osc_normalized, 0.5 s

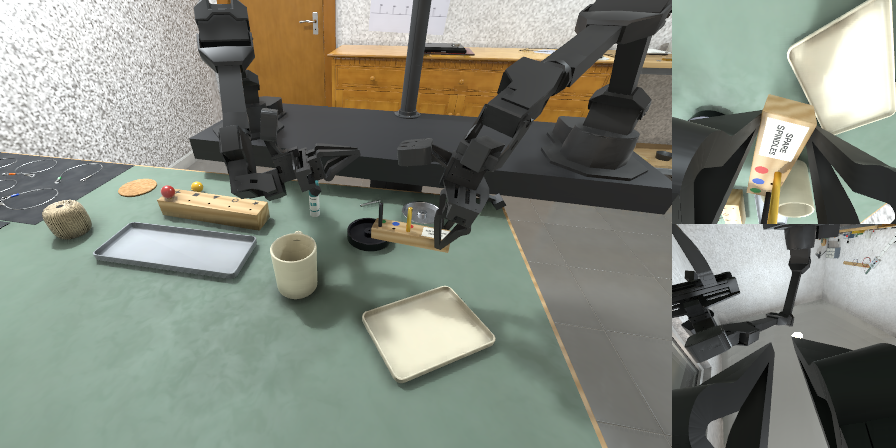R 406 -65 224, -40 88 26, -91 -37 -17, 17. L 484 103 125, 2 -22 -98, 99 -12 5, 35. Camera 913 42 443, -78 -21 -59, -26 97 0

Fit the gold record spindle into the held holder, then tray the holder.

[0.012, -0.065, 0.069, 0.000, 0.000, 0.000, 0.49, 0.407, 0.217, -0.216, -0.063, 0.066, 0.509, 0.07]
